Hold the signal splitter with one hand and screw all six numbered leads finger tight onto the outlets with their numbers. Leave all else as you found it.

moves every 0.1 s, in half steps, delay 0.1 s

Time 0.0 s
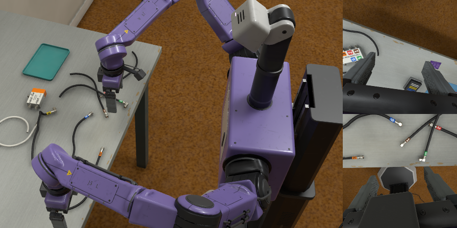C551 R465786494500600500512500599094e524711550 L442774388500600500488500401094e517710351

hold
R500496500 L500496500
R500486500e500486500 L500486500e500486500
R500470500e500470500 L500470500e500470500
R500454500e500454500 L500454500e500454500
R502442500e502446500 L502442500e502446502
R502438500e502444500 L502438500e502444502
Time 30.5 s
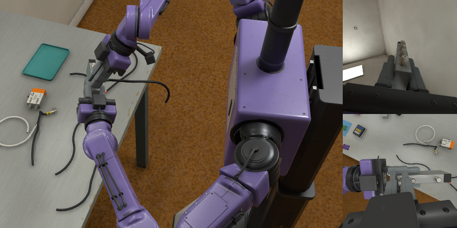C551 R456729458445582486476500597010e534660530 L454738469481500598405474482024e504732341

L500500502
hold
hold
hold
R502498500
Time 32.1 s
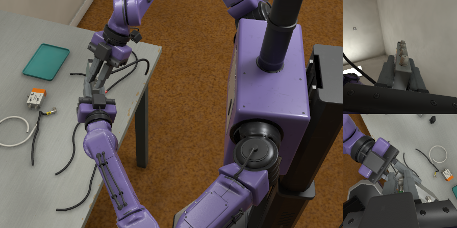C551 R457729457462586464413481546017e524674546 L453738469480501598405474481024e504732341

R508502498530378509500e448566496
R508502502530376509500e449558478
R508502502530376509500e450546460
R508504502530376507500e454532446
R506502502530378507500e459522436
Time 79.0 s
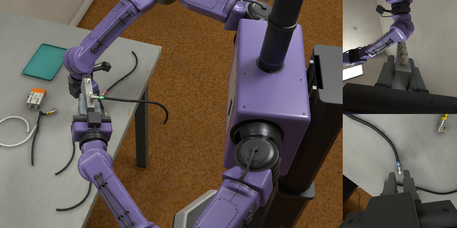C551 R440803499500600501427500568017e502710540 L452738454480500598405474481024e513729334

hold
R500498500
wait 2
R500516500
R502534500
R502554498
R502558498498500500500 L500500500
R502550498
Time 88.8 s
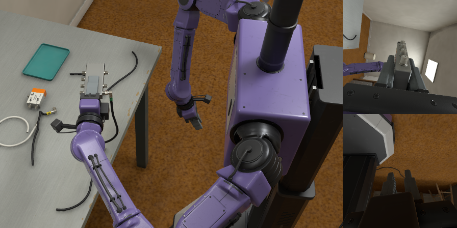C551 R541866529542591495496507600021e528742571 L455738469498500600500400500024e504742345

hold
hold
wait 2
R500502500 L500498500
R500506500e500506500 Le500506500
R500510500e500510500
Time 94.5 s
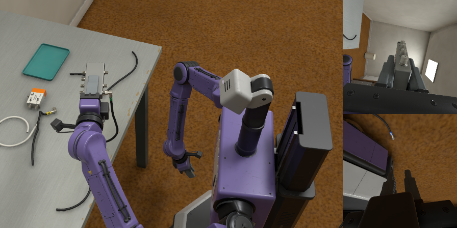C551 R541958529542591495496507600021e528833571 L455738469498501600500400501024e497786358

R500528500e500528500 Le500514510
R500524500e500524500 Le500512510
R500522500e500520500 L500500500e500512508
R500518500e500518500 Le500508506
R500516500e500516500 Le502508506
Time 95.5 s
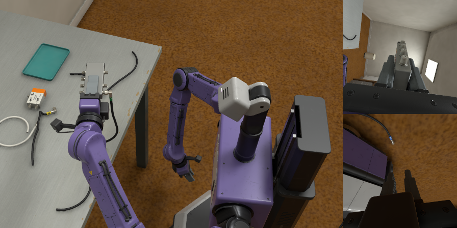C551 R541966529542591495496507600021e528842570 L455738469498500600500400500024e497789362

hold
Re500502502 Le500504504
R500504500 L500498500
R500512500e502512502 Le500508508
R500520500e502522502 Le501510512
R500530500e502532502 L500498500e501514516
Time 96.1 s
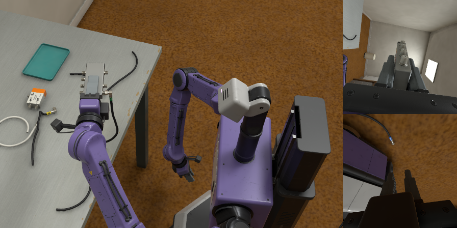C551 R540966529542591495496507600021e528843570 L455738469498500600500400500024e497790362

R500538500e500538500 Le503516520
R500544500e500542500 Le503518524
R500546500e498546500 Le505520526
R500548500e500548500 Le505522528
R500546500e500546500 Le505522530
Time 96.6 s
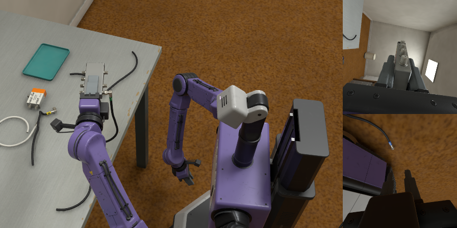C551 R541975529542591495496507600021e528851570 L455738469498501600500400501024e497793367

R500544500e500544502 Le505522530
R500538500e500540502 Le507518528
R500532500e500532502 L502500500e507516524
R500524500e500524500 Le505512516
R500514500
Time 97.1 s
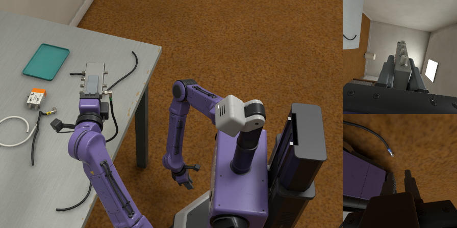C551 R541984529542591495496507600021e528860571 L455738469498501600500400501024e499797373

hold
hold
R500504500500500500503
R502512496500502498500
R506524490500504496500
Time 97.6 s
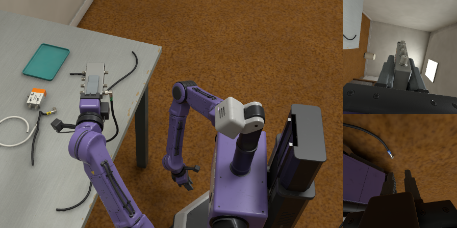C551 R541986529542591495496507600024e528862570 L455738469498500600500400500024e499798374

R509546480500510494500 L500500500
R513564471498514490500
R514576465497516488500e498576456
R515578467497516486500
R513564471498514490500
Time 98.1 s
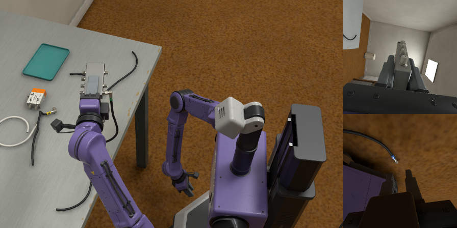C551 R543996525547588491504508600024e526872564 L455738469498500600500400500024e499798374

R507546480498510494500
R504524490
hold
R500502500500500500500
hold
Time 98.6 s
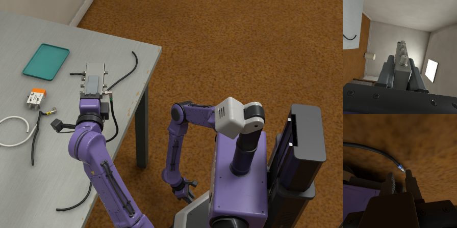C551 R544999521551585487511509599024e527881558 L455738469498500600500400500024e499798374

hold
R506510498500500500496
R514522495
R520532493
R524536495
R520532495
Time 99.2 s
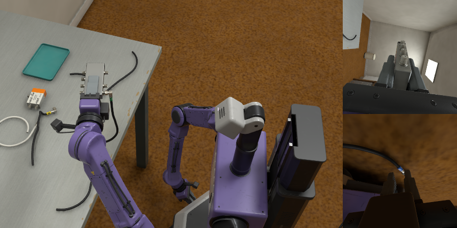C551 R546999520551585487511509599020e528884556 L455738469498500600500400500024e499798374

R514522497
R506512498
hold
hold
hold
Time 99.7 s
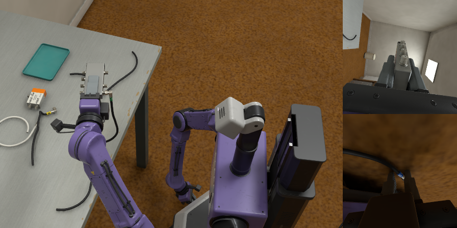C551 R549999520551585487511509599020e529887554 L455738469498500600500400500024e499798374

hold
hold
R500502500
hold
hold
R500502500500500500480
hold
R498502502
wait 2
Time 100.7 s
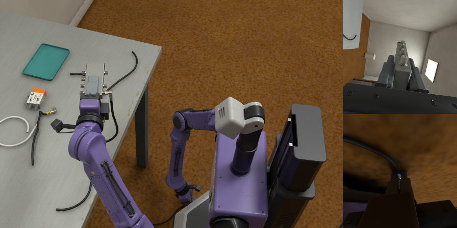C551 R549999519551585487511509599007e529888554 L455738469498500600500400500024e499798374

hold
R500498502
R498494502
R496486504
R492470508e497476524
R487452517e496460538
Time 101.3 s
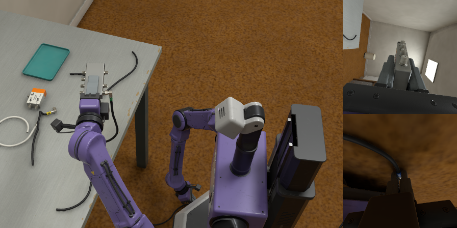C551 R549999520551585487511509599007e529887554 L455738469498500600500400500024e499798374

R481434525e496444548
R477426531
R479434529
R483452521
R491474512
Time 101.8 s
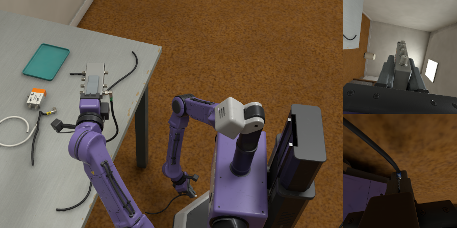C551 R544998525551585487511509599007e528875564 L455738469498500600500400500024e499798374

R496488504
hold
hold
hold
hold
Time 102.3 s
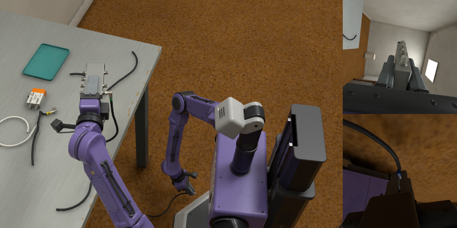C551 R544996526551585487511509599007e528872565 L455738469498500600500400500024e499798374

hold
hold
hold
hold
hold
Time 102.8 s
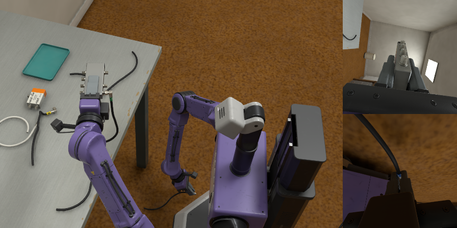C551 R544996526551585487511509599007e528872565 L455738469498500600500400500024e499798374

hold
hold
hold
R500498500
R500496500 L500500500
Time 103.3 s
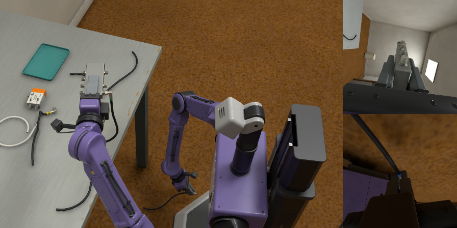C551 R544996526551585487511509599007e528872565 L455738469498500600500400500024e499798374

R500494500e504494502 Le500498492
R500490500e504492502
R500488500e502488500
R500484500e500484500 Le497494486
R500482500e500480500 Le497494484
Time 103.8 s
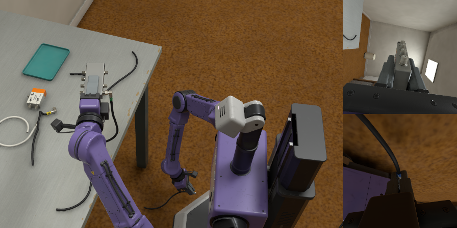C551 R544994526551585487511509599007e528871566 L455738469498500600500400500024e499798373

R500478500e500478500 Le497492482
R500476500e500476500 Le497490482
R500472500e500472500 Le497490480
R500470500e500470500 Le495488480
R500468500e500468500 Le495488478
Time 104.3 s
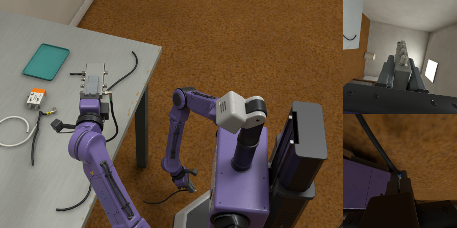C551 R544989526551585487511509599007e528866566 L455738469498500600500400500024e498796370

R500466500e500466500 Le497486478
R500462500e500464500 L502502500e497484476
R500460500e500460500 Le497482476
R500458500e500458500 Le497482476
R500456500e500456500 Le497480478
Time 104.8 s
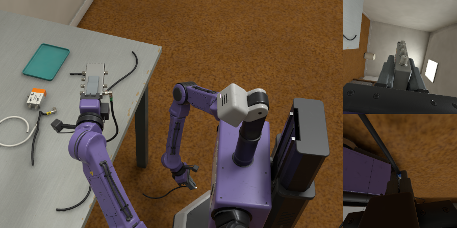C551 R543981526551585487511509599007e528858566 L455738469498500600500400500024e497792365

R500454500e500454500 Le497480478
R500452500e500452500 Le499478478
R500450500e500450500 Le499478478
R500448500e500450500 Le499476478
R500448500e500448500 Le499476480
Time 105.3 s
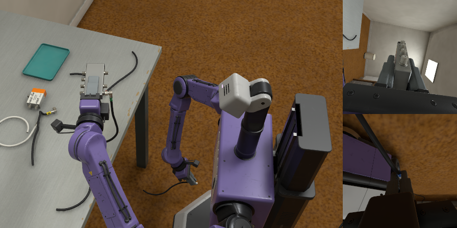C551 R544970526551585487511509599007e528848566 L455738469498500600500400500024e497788360

R500446500e500446500 Le499476480
R500446500e500446500 Le499476480
R500444500e500444500 Le501474480
R500442500e500444502 Le501474482
R500442500e500442502 Le501474484
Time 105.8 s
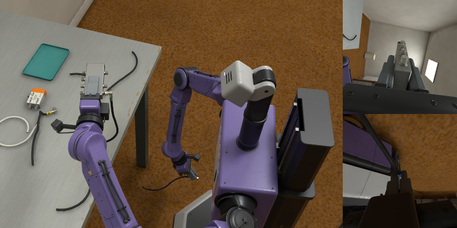C551 R544957526551585487511509599007e528834566 L455738469498500600500400500024e497781354

R500440500e500442502 L500500500e501476484
R500442500e500442502 Le501474484
R500440500e500442502 Le501474486
R500444500e500444502 Le503474486
R500446500e500448500 Le503474488
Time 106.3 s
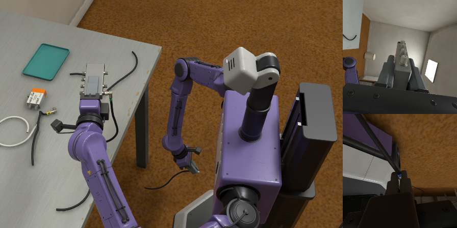C551 R543945526551585487511509599007e528824566 L455739469498500600500400500024e497777352

R502448500e500448500 Le503476488
R500448500e500448500 Le501476488
R500448500e500448500 Le504474490
R500450500e500450498 Le504474490
R500448500e500448498 Le504474490
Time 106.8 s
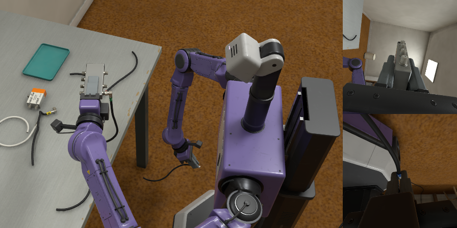C551 R543934527551585487511509599007e528812566 L455739469498500600500400500024e498771349

R500448500e500446498 Le504474490
R500446500e500446498 Le504474492
R500446500e500446498 Le504472492
R500448500e500446498 Le504472492
R500450500e500448498 L500498500e506472492
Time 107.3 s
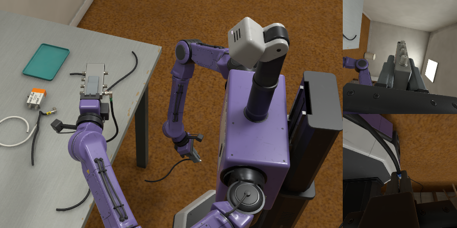C551 R543922527551585487511509599007e528800566 L455739469498500600500400500024e499766347

R500450500e500450498 Le504474494
R500452500e500452498 Le504474494
R500454500e500454498 Le504476496
R500456500e500456498 Le504478496
R500458500e500458500 Le504480496
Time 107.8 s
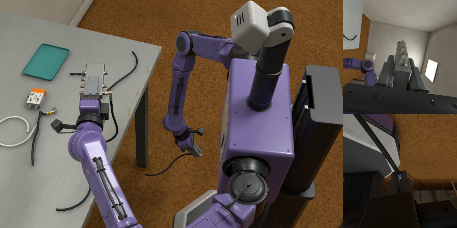C551 R543912527551585487511509599007e528789566 L455738469498500600500400500024e500760345

R500460500e500460500 Le504482498
R500462500e500464500 Le504482498
R500464500e500466500 Le504482498
R500468500e500468500 Le504484498
R502470500e500472500 L502498500e504486498
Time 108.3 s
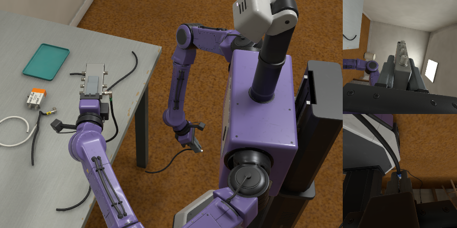C551 R543904527551585487511509599007e528781566 L455738469498500600500400500024e500756345

R502474500e500474500 Le502488498
R502476500e500476500 Le502488500
R500478500e500480500
R498482500e500482500
R500484500e500486500 L500498500
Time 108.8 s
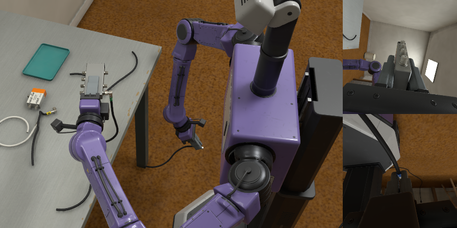C551 R544898527551585487511509599007e528775566 L455738469498500600500400500024e501753345

R500488500
R500490500
R500494500
hold
hold
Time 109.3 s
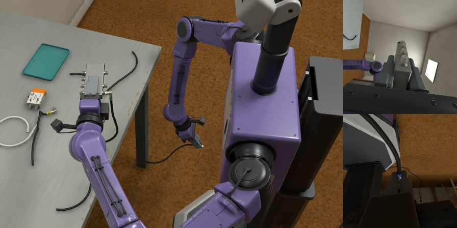C551 R543896527551585487511509599007e528773566 L455738469498500600500400500024e501752345

hold
hold
R500496500e500496498 Le502496500
R500490500e500490498
R500482500e500480498 L502500500e504490500
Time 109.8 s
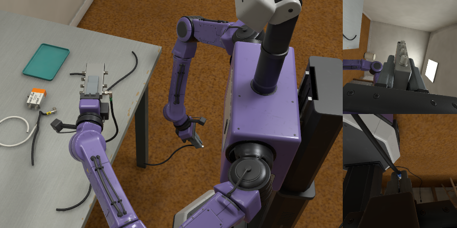C551 R543896527551585487511509599007e528773566 L455738469498500600500400500024e501752345

R500472498e500474500 Le504488500
R500464500e500464500 Le504484500
R500458500e500458500 Le506482500
R500454500e500454500 Le506480502
R502452500e500452500 L500500500e506478502
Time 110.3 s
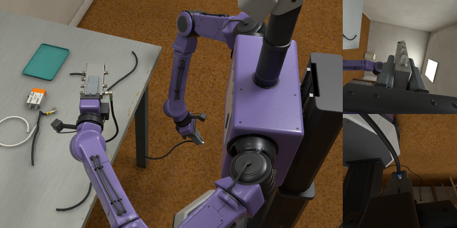C551 R543889527551585487511509599007e528766566 L455738469498500600500400500024e502749345

R502452500e500452500 Le506476502
R500454500e500454500 Le506476502
R500458500e500458500 L500498500e506478502
R500464500e500464500 Le506482502
R500470500e500470500 Le504486502
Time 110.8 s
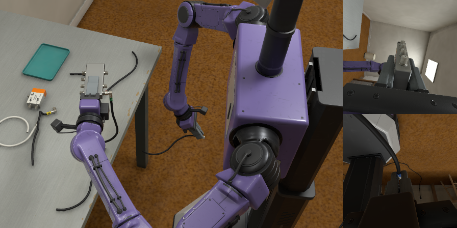C551 R543879526551585487511509599007e528756566 L455738469498500600500400500024e503744345

R500478500e500478500 L502498500
hold
hold
hold
hold
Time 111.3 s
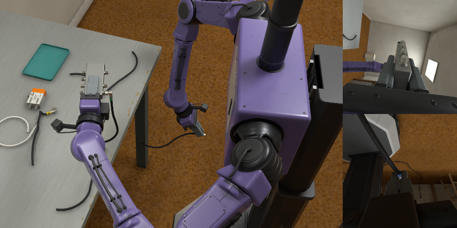C551 R543875526551585487511509599007e528752566 L455738469498500600500400500024e504742345

hold
hold
hold
hold
hold
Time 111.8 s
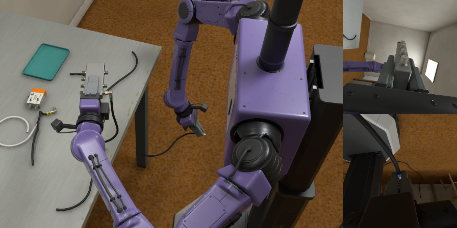C551 R543875527551585487511509599007e528752566 L455738469498500600500400500024e504742345

hold
hold
hold
hold
hold
